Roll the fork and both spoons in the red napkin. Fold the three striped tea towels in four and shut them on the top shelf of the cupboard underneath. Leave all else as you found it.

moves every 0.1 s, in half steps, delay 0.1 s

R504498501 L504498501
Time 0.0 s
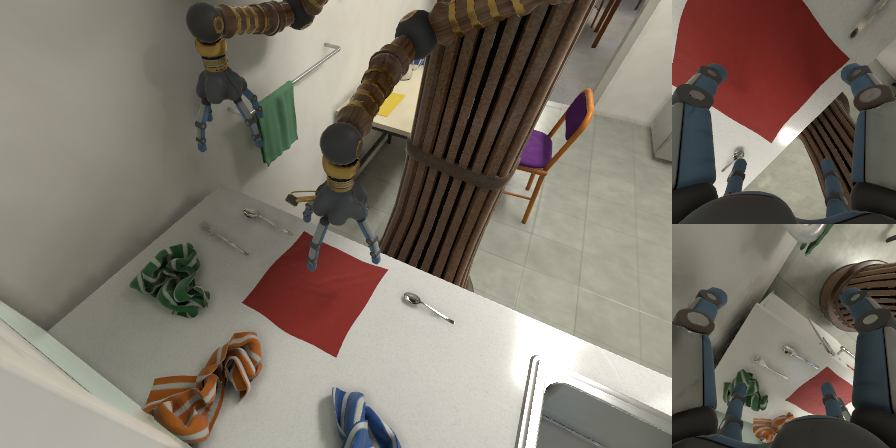C548 R424639470500600500580500440195t500390679i609500679m500609679r391500679e471588561 L504666390500600500420500561195t500610679i610500679m500390679r390500679e553578480

Ri503500499r497500499
Ri513500494r487500494 L502498501
Ri523500489r477500489
Ri526500486r474500486
Ri522500486r478500486
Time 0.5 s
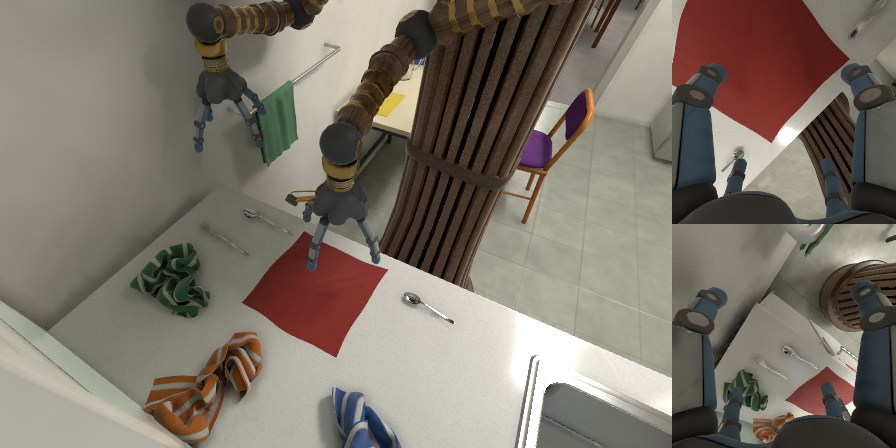C548 R425639470500600500580500440195t500390679i625500672m500609679r375500672e471588561 L504666390500600500420500561195t500610679i610500679m500390679r390500679e552578480

Ri516500488r484500488
hold
hold
hold
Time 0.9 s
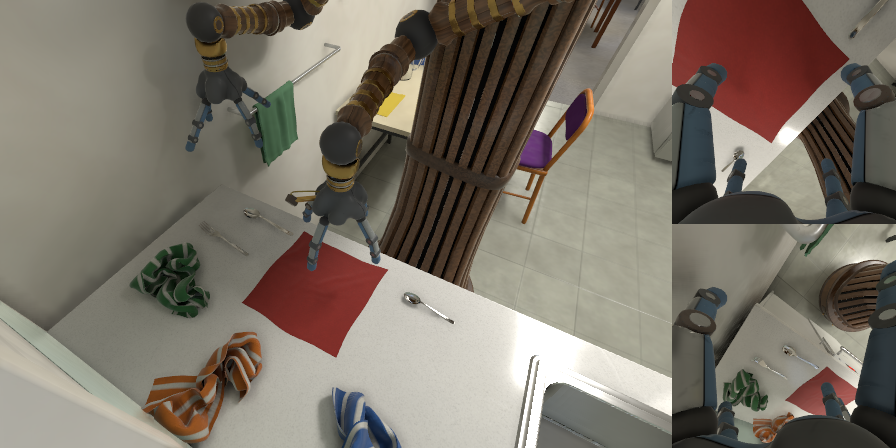C548 R425639470500600500580500440195t500390679i645500658m500609679r355500658e471588561 L504666390500600500420500561195t500610679i610500679m500390679r390500679e552578480

Li503500499r497500499
Li513500495r487500495
Li523500489r477500489
Li529500483r471500483
Li523500484r477500484
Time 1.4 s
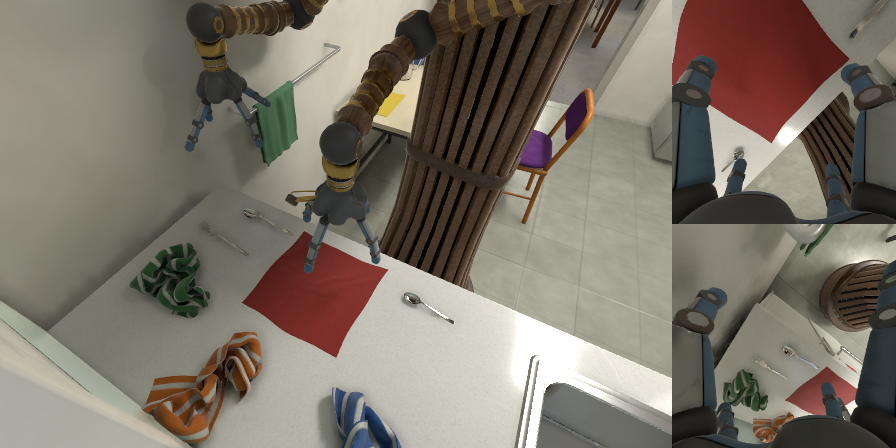C548 R424639470500600500580500440195t500390679i646500658m500609679r354500658e471588561 L504666390500600500420500561195t500610679i626500672m500390679r374500672e552578480

Li515500489r486500489
Li508500494r492500494
hold
Rt500501500 Lt500499500m500501500
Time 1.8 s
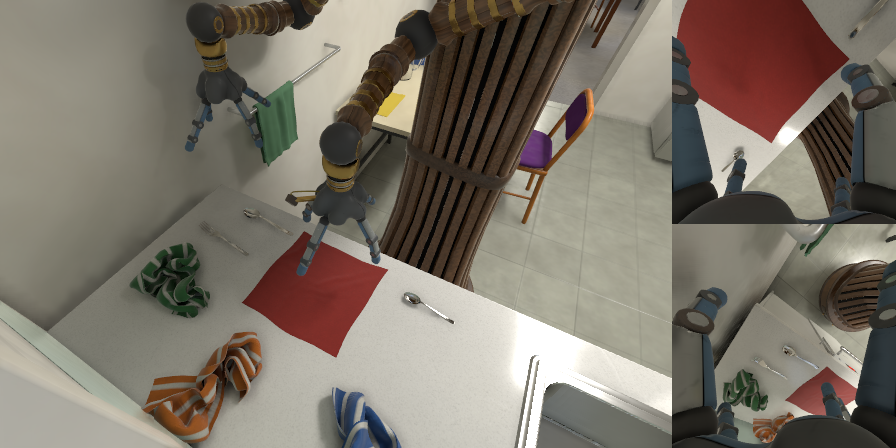C548 R425639470500600500580500440195t500390679i646500658m500609679r354500658e471588561 L504666390500600500420500561195t500610679i646500658m500390679r355500658e552578480

R506500496500504500500t500506500m500494500 L510496497500504500500t500494500m500506500
R509506488500510500500t500512500m500489500 L517490494500510500500t500489500m500512500
R512514481500518500500t500512500m500489500 L525484490500518500500t500489500m500512500
R516520474500526500500t500509500m500489500 L535478486500526500500t500491500m500511500
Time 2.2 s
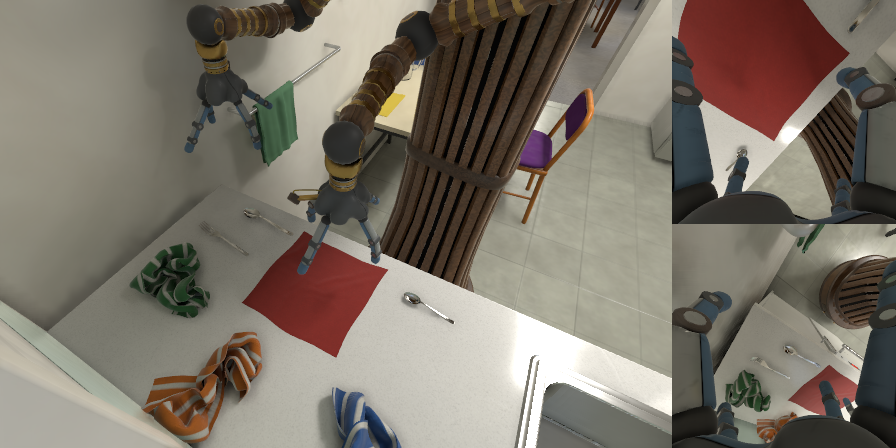C548 R425640468500600500576500435182t500399679i646500658m500601679r354500658e471589560 L506665389500600500424500565182t500601679i645500659m500399679r354500658e553579480

R520522471499530502500t500506500m500489500 L543476482500528500500t500494500m500511500
R520524471501530503500t500504500m500489500e505524476 L544474480500528500500t500495500m500511500
R520524471502530501500t500505500m500489500e491506484 L541474481500530500500t500495500m500511500
R517524472500530500500t500507500m500489500e491506484 L541474481500530500500t500493500m500511500
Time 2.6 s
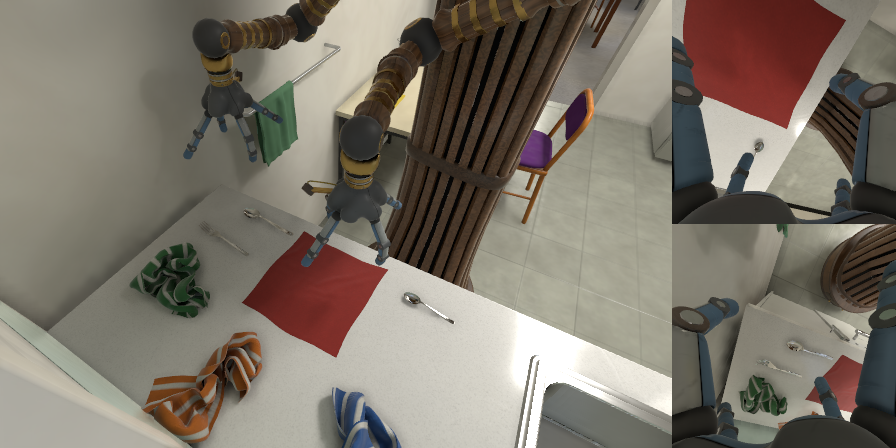C548 R429645462500600500560501420161t500408679i646500658m500588679r354500658e473595554 L514659385500600500440500580161t500593679i645500659m500412679r354500658e556582481

R517524472500530500500t500508500m500489500e496508483 L541474483500530500500t500492500m500511500
R518524470500530500500t500508500m500489500e490502486 L541474483500530500500t500492500m500511500e501506492
R518522470500530500500t500508500m500489500e493506485 L541474481501528498500t500492500m500512500e485488494
R520522471500530500500t500508500m500489500e504520478 L541476481501528498500t500492500m500512500e475478497
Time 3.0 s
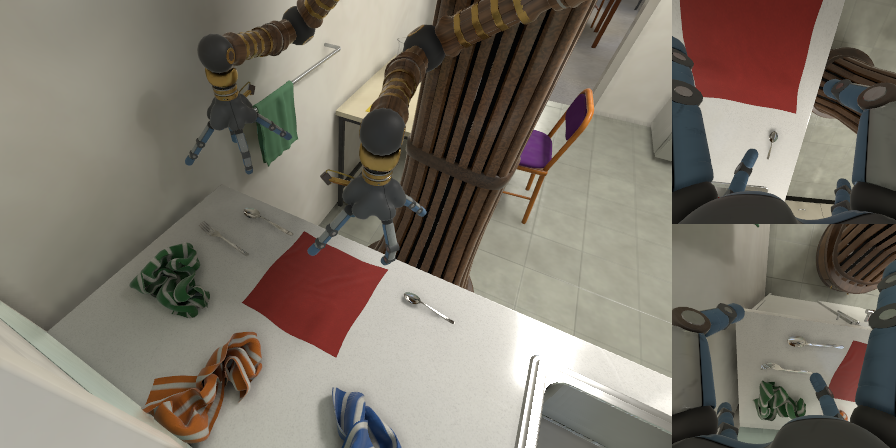C548 R432651456500600501539501408139t500417679i646500658m500575679r354500658e471596551 L523654381499600499460500592138t500583679i645500659m500425679r354500658e559586480

R520524471499530502500t500508500m500488500e506520479 L541474481500528500500t500492500m500512500e475474497
R518524470499530502500t500508500m500488500e496508483 L541474483500530500500t500492500m500512500e475474497
R518524470498528499500t500508500m500488500e494508481 L542474484501530498500t500492500m500512500e474474494
R519524473500528500500t500510500m500487500e506520474 L543474482501528498500t500490500m500512500e482486491
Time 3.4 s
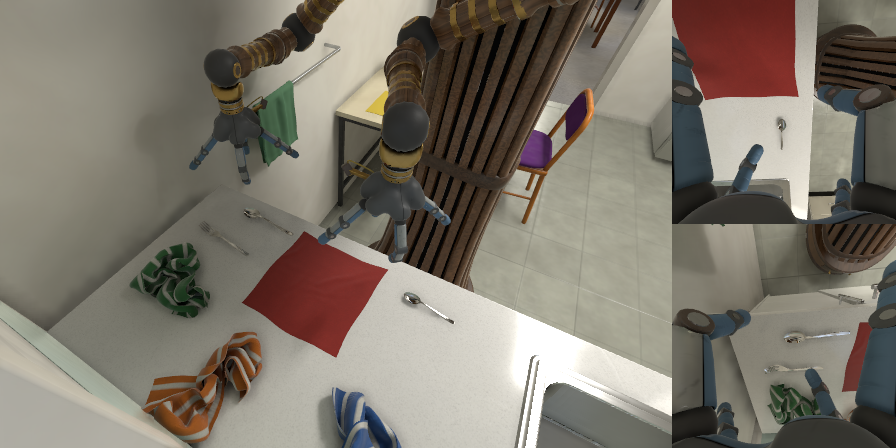C548 R435656450500600501520501402118t500426679i646500658m500563679r354500658e471599546 L530649378499600500479500598118t500575679i645500659m500438679r354500658e554581479

R520522471500530500500t500511500m500487500e516530470 L541474481500528500500t500489500m500513500e487492489
R520522469500530500500t500512500m500487497 L541476481500530500500t500488500m500513496e483486489
R520524471500530500500t500512500m500487491 L543474482501530498500t500488500m500513491e475476488
R517524472499530502500t500513500m500488488 L543474482499528497500t500487500m500511488e473472487
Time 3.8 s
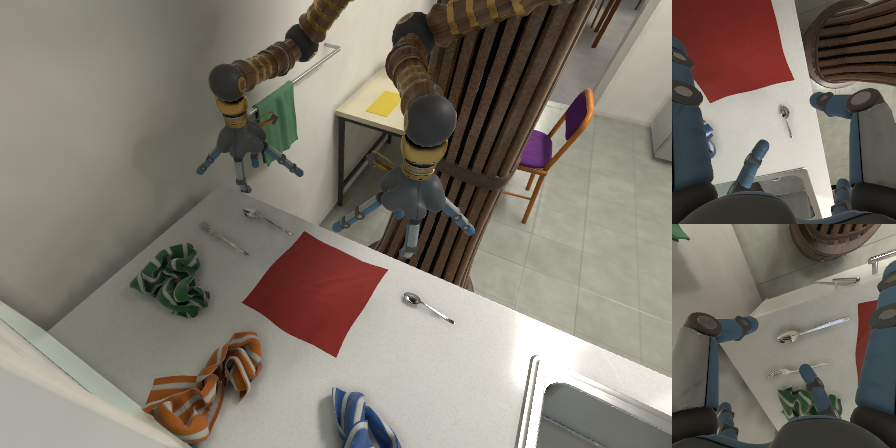C548 R439662442501600501494501400087t500440679i646500658m500546678r354500658e474605540 L540643373499600500505500600086t500560679i645500659m500455677r354500658e550578477

R517524472499530502500t500513499m500488487 L541474483498528499500t500487499m500512488e482486487
R518524470500530500500t500513493m500489491 L541474483500530500500t500487493m500511492e484494481
R520522469500530500500t500513488m500489495 L541474481501530498500t500487488m500511495e476484478
R520522471499530502500t500511486m500490498 L541474481501528498500t500489487m500509498e470474478
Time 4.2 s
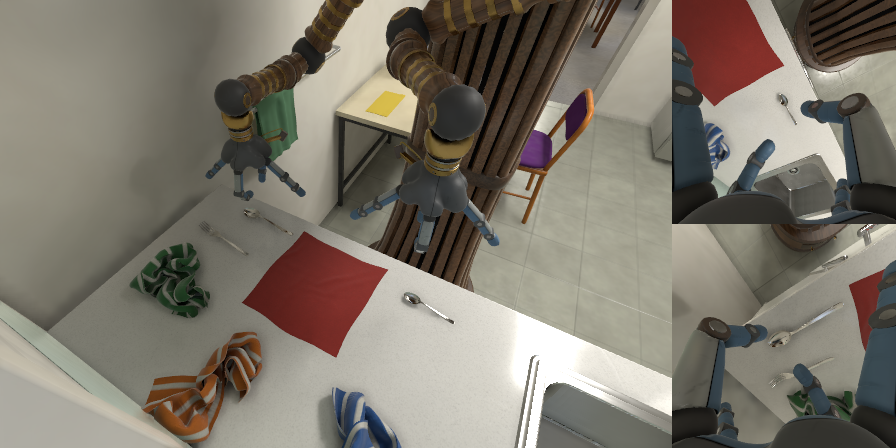C548 R442668436501600500471501404055t500457675i646500658m500531664r354500658e479612532 L548637370500600500527500596055t500543675i645500659m500469664r354500658e546575474

R516522474499528502500t500511490m500494500 L539476483500526500500t500488490e470470478
R515518478500524500500t500509495m500495500 L533480487500524500500t500490495m500505500e477480481
R511514483500518500500t500507498m500495500 L527484491500518500500m500505500e490496486
R509510488499512502500t500505500 L520490493498512499500t500495499e498506489
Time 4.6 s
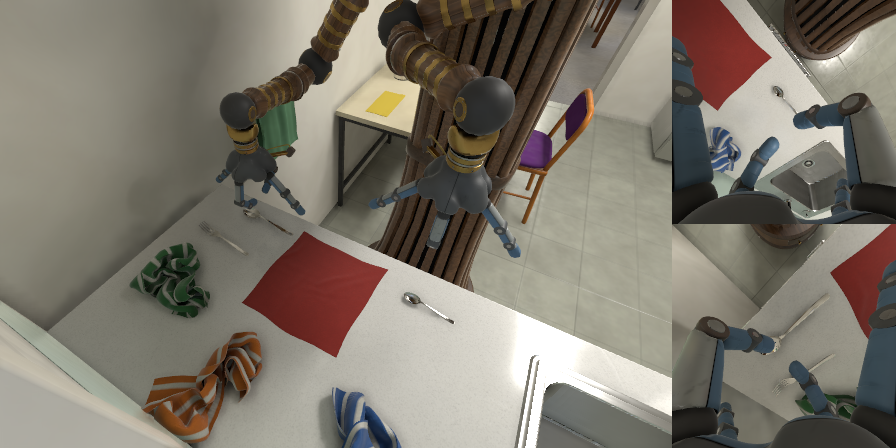C548 R445672431501600500454500411035t500469663i646500658m500524663r354500658e485617526 L555633366499600500544500590034t500530664i645500659m500476663r354500658e540570469

R507504494499506502500t500504500 L512494496498506499500t500496500e502506494
Rt500504500 L506498500501502498500t500496500e500502496
Rt500506500 L504498501t500494500
Rt500502498m500497498 Lt500498498i500500499m500504498r501500501
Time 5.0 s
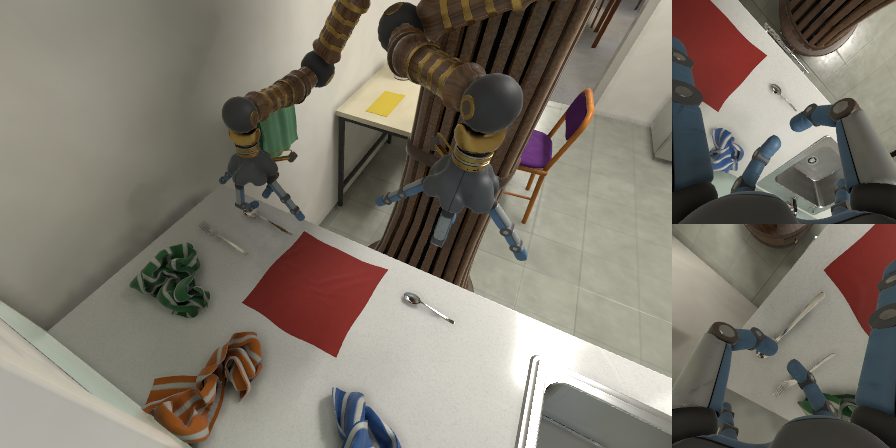C548 R446674429500600500449500414025t500476663i646500658m500520663r354500658e487618524 L557632365500600500549500587024t500524663i645500659m500480663r354500658e540571467

Rt500506496i497500502m500490494r503500502 Lt500494496i498500502m500510494r506500505
Rt500501499i500500499m500498499r500500499 Lt500498499i501500499m500502499r500500501
R504496500t500505498i497500502m500495497r503500502 Lt500499502i505500496m500497502r499500499
R506496500t500500503i503500498m500506504r497500498 L508500501i504500496
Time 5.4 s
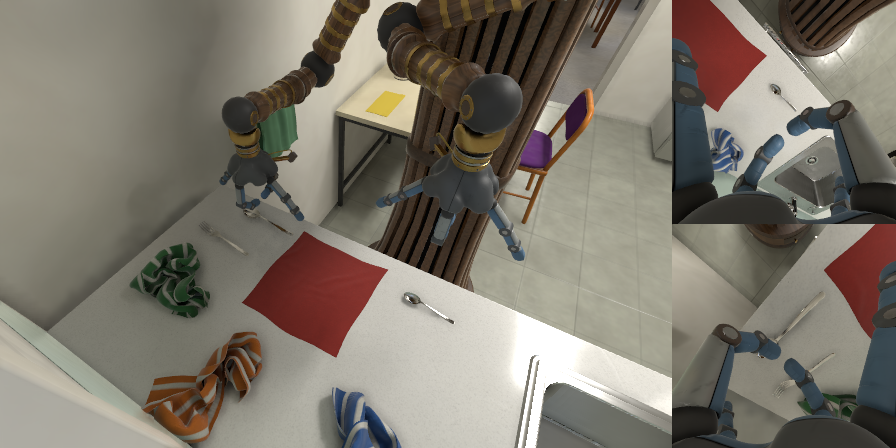C548 R446674429500600500449500414015t500480661i644500659m500515660r356500659e487618524 L557631365500600500549500587014t500519661i643500661m500486660r357500660e540571467

R506496500m500505503 Lr498500498
Rt500498502
hold
hold
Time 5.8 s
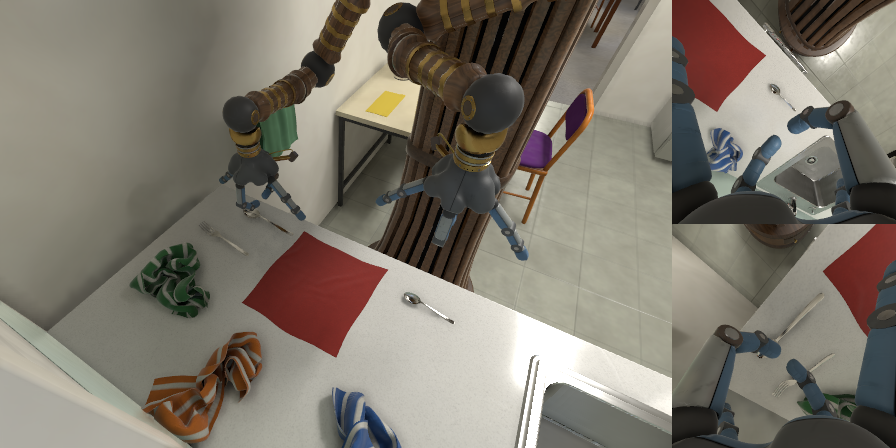C548 R446674429500600500449500414019t500481663i646500657m500519662r354500657e487618524 L558632366500600500549500587020t500520663i646500658m500481663r355500658e540571467

R502506501
R502516501
R504526501
R502532501
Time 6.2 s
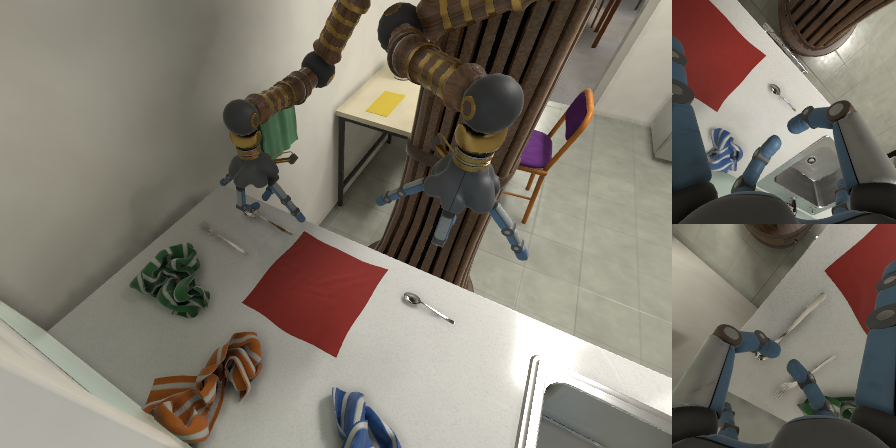C548 R446676429500600500449500414020t500480663i646500658m500519663r354500658e487619524 L558632365500600500549500587020t500520663i646500657m500481663r354500657e540571467

R502536501
R503536499
R502536501500498500500
R502536501
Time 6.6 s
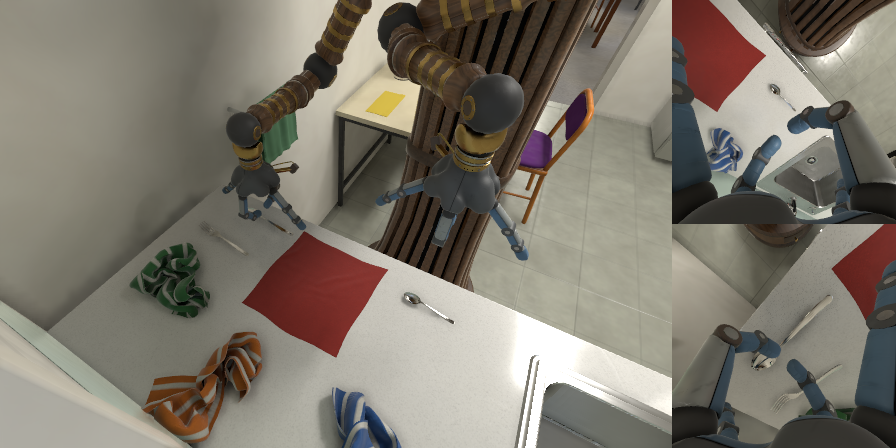C548 R446685429500600500449500414020t500480663i646500658m500519663r354500658e489619524 L558632366500600500549500587020t500520663i646500657m500481663r354500657e540571467

R502536501
R504536501
R504530500
R504524500
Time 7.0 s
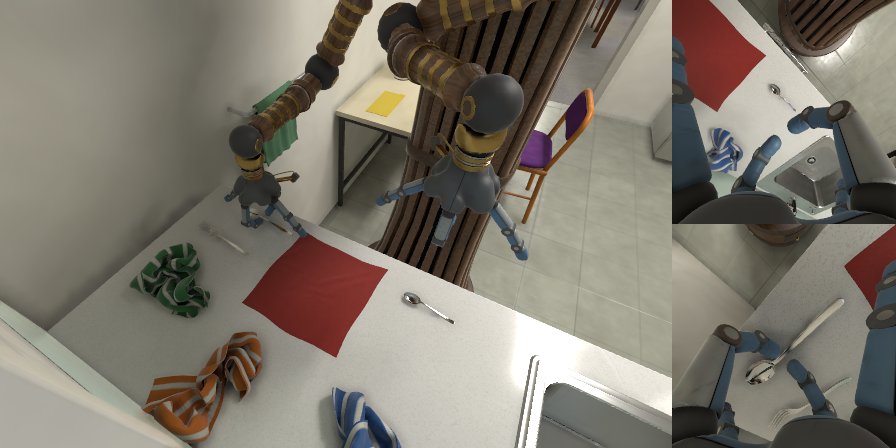C548 R446693429501600500450501414020t500480663i646500658m500519663r354500658e490620523 L558632366500600500549500587020t500520663i646500657m500481663r354500657e540571467

R503518499
R502512501
hold
R504504501
Rt500500501
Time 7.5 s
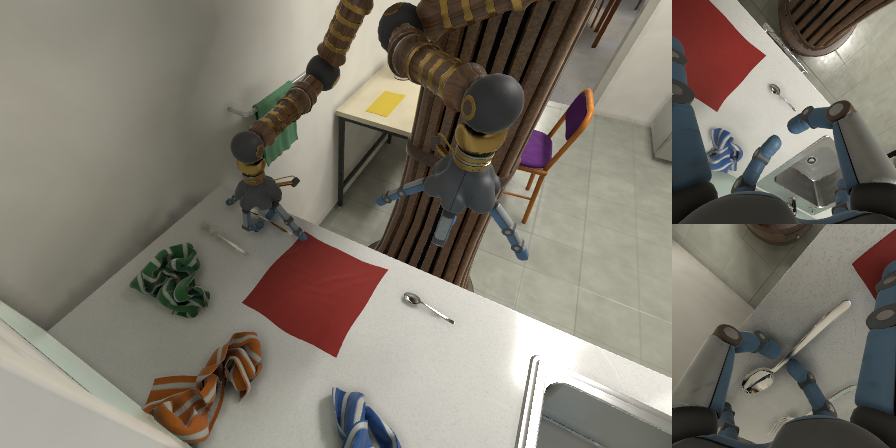C548 R446696429500600500450500414019t500481662i646500658m500519662r354500658e491621523 L558632366500600500549500587020t500520663i646500657m500481663r354500657e540571467

Rm500501502
Rt500501501m500499501
R502502501t500504501m500496501
R502500501
Rt500504501m500496501
R504500500t500504501m500496501
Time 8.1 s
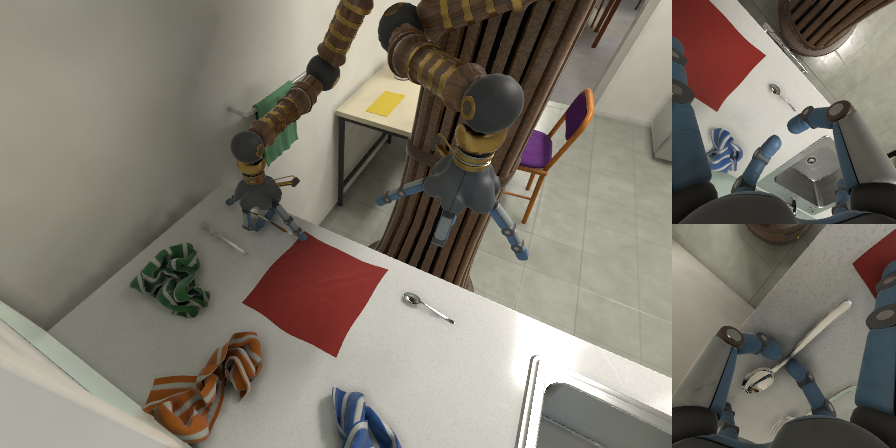C548 R446696429500600500450500414012t500484662i646500658m500516662r354500658e491621523 L558632366500600500549500587020t500520663i646500657m500481663r354500657e540571467

Rt500504501m500496501
Rt500504501m500496501
Rt500504501m500496501
Rt500504500m500496500
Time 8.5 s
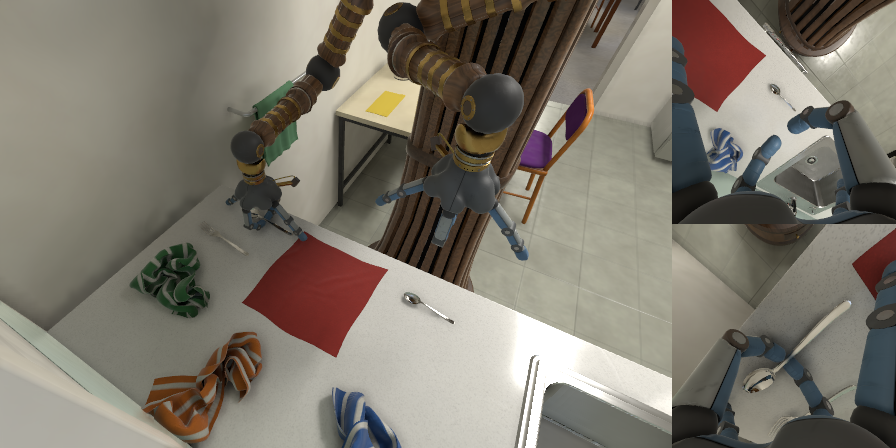C548 R446696429500600500450500414003t500489662i646500658m500512662r354500658e491621523 L558632366500600500549500587020t500520663i646500657m500481663r354500657e540571467

Rt500500499m500498498
Rt500501498i497500503m500497497r503500503
Rt500503497i492500507m500494496r508500507
R504492501i490500508r510500508
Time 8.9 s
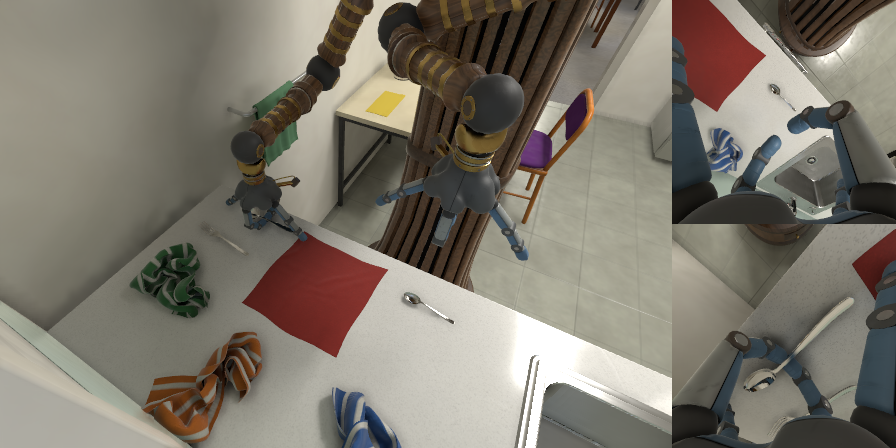C548 R446697429500600500450500414000t500492661i645500658m500508661r355500658e491621523 L558632365500600500549500587020t500520663i646500657m500481663r354500657e540571467

R504482501t500503499i491500507r509500507e490494503
R502478501i491500506r509500507
R502478501i492500505r508500506
R502478501i492500505r508500505
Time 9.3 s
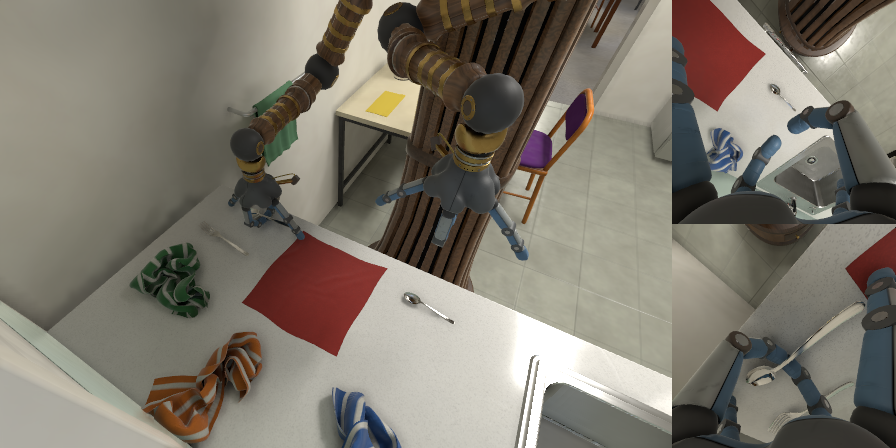C548 R446694429500600500450500414000t500493662i634500667m500507661r365500667e490620523 L558632366500600500549500587020t500520663i646500657m500481663r354500657e540571467

R502478501t500502499i492500505m500498499r502500501
R504480501t500501500i495500503m500499500r497500497
R504480501i499500500r497500498
R502478501i503500498r500500499
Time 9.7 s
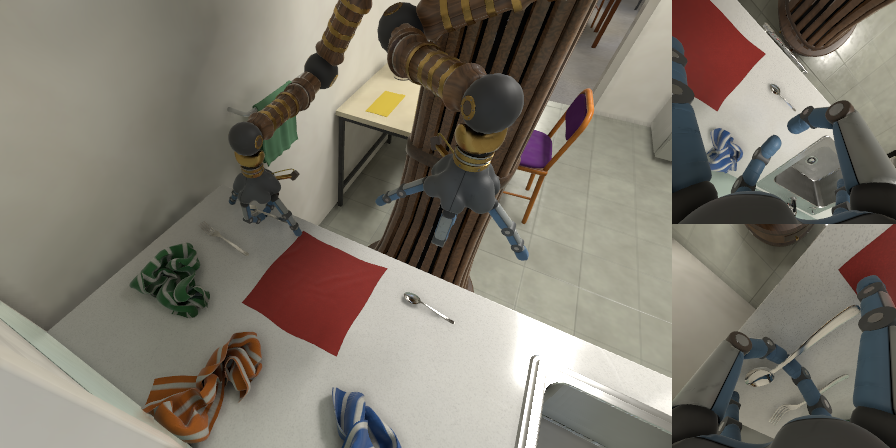C548 R446690429500600500450500414000t500492663i626500672m500508662r371500670e490620524 L558632365500600500549500587020t500520663i646500657m500481663r354500657e540571467

R502480501i505500497
R502488501r501500500
Ri503500498r499500499
Rr498500499
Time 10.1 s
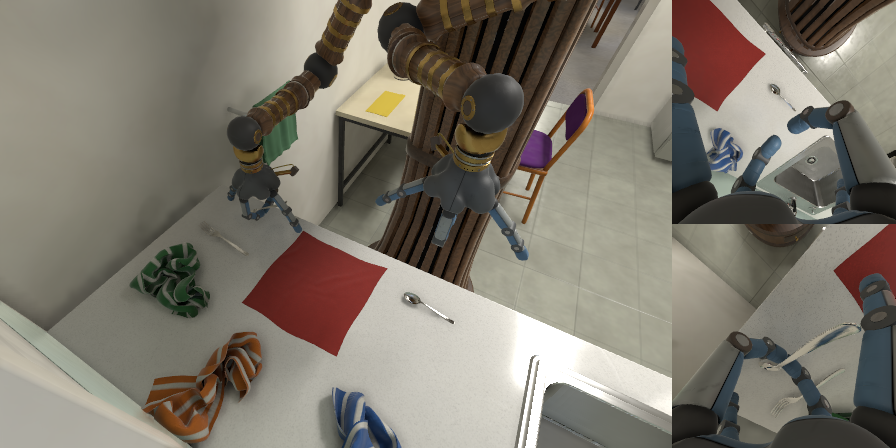C548 R446686429500600500450500414000t500492663i629500670m500508663r371500670e489619524 L558632366500600500549500587020t500520663i646500657m500481663r354500657e540571467

Rm500497498
hold
R504506500
R504516500
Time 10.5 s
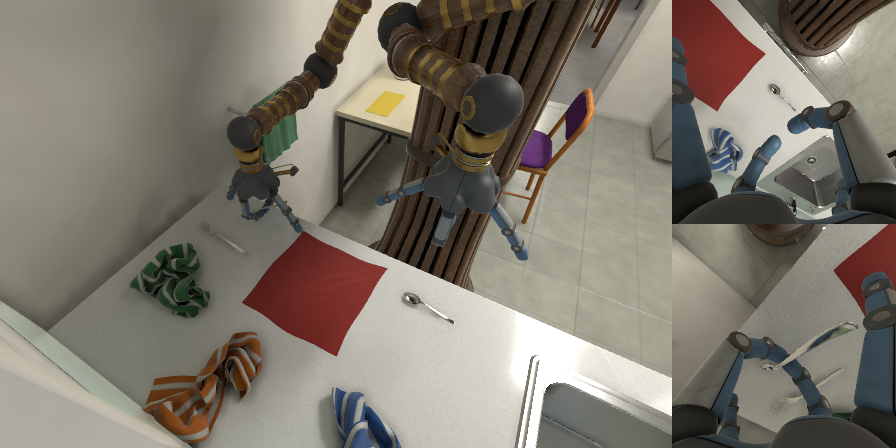C548 R446686429500600500450500414000t500492663i631500669m500508663r369500668e489619524 L558632365500600500549500587020t500520663i646500657m500481663r354500657e540571467

R502520501
R501520503
R502520501
R504520500
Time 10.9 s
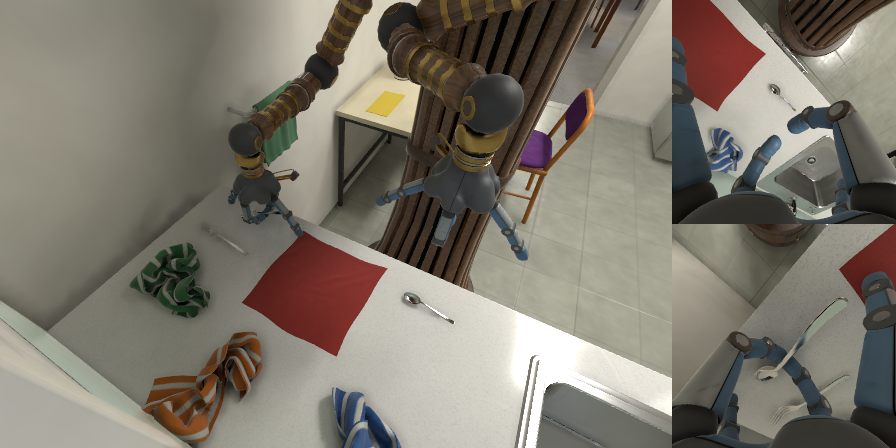C548 R446691429500600500450500414000t500492663i631500669m500508663r369500668e490620523 L558632365500600500549500587020t500520663i646500657m500481663r354500657e540571467

R504520500
R504518500t500502498
Rt500503498i499500500m500496497r501500501
R504504501i496500503r504500503
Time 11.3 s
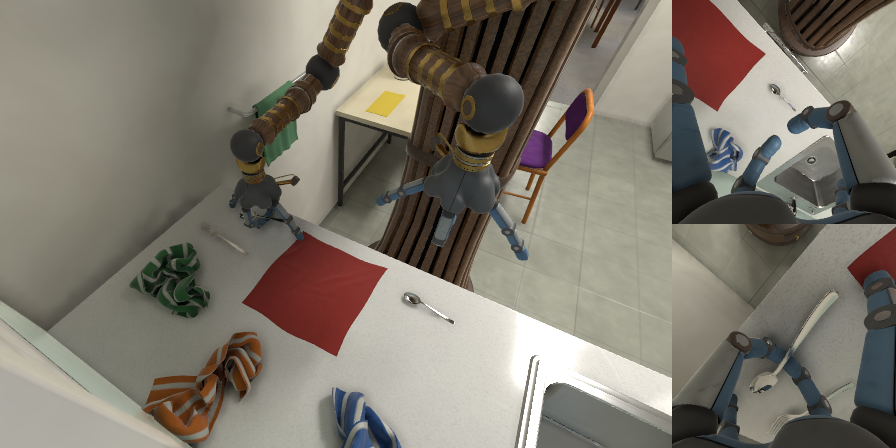C548 R446695429500600500450500414000t500492663i633500668m500508663r367500668e491620523 L558632366500600500549500587020t500520663i646500657m500481663r354500657e540571467

Rt500504497i493500504m500495496r507500504
Rr508500505
Ri492500505r506500504
Rt500499499i498500502m500500498r502500501
R504506501t500490500i507500495m500510500r494500496
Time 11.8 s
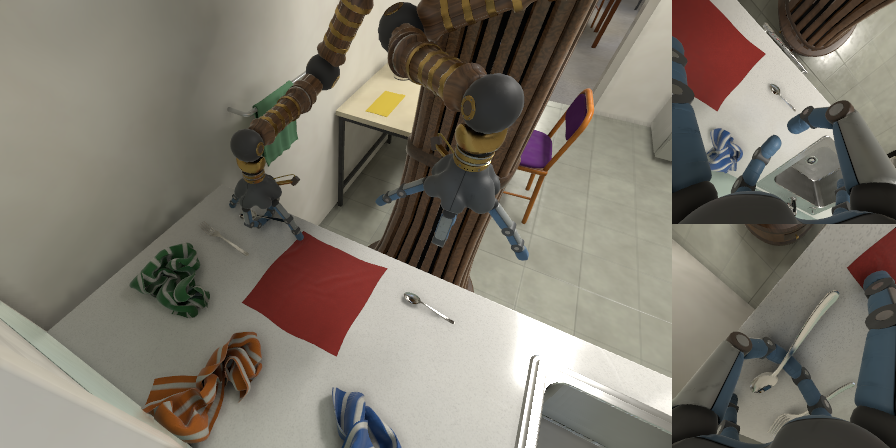C548 R446695429500600500450500414000t500493663i632500668m500508662r368500668e491620523 L558632366500600500549500587020t500520663i646500657m500481663r354500657e540571467

Rt500484501i513500490m500516501
Rt500485500i513500489m500515501r493500495
Rt500491500i510500491m500510501r492500494
R502498501i504500497r491500493
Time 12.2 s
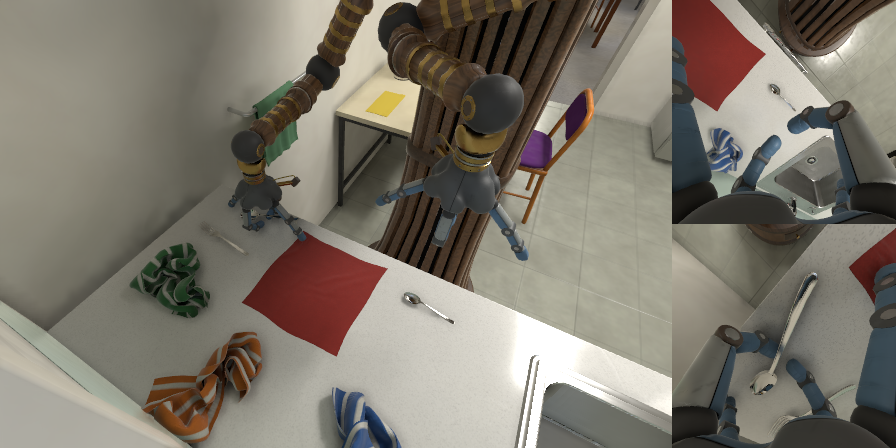C548 R446696429500600500450500414023t500478663i642500660m500520662r362500664e491620523 L558632365500600500549500587020t500520663i646500657m500481663r354500657e540571467

Rr490500491
Rr497500497
hold
Rr499500499
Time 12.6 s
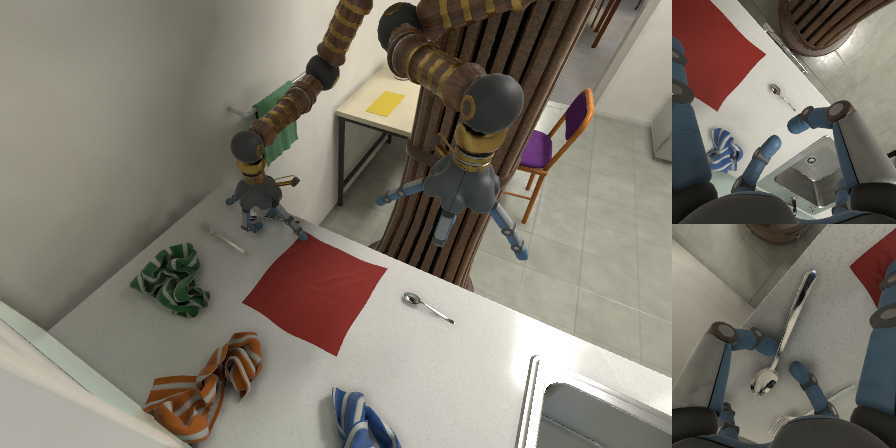C548 R446696429500600500450500414030t500475663i647500657m500525663r354500658e491620523 L558632366500600500549500587020t500520663i646500657m500481663r354500657e540571467

hold
R504490500500496500500
R504480500500492500500
R504468500500488500500
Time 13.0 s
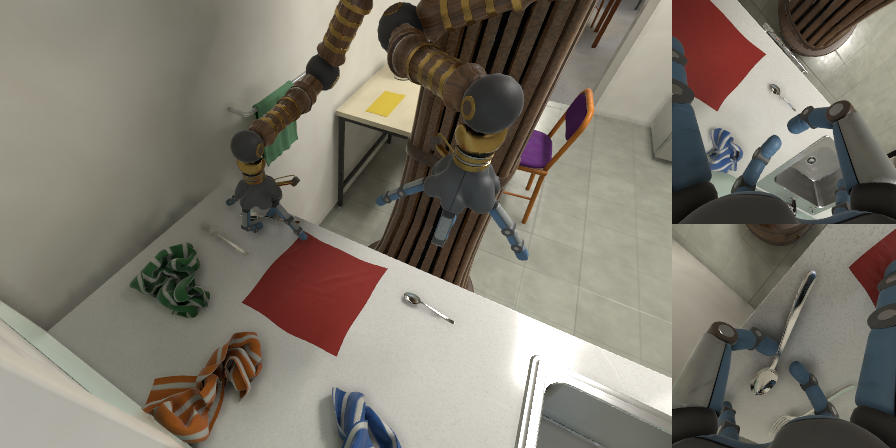C548 R446695429500600500451500413030t500475663i646500657m500525663r356500659e491620523 L558632365500600500549500587020t500520663i646500657m500481663r354500657e540571467

R504460500500484500500
R504456500499484502500e472484511
R506458500500484500500
R504462500500484500500
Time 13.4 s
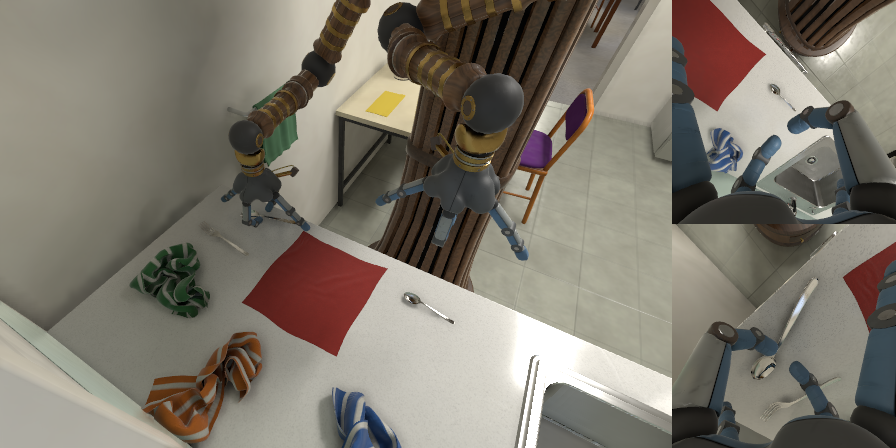C548 R446688429500600500460500408030t500475663i646500657m500525663r355500659e487618525 L558632365500600500549500587020t500520663i646500657m500481663r354500657e540571467

R504468500500488500500
R504476501500492500500
R502484501500494500500
R502492501
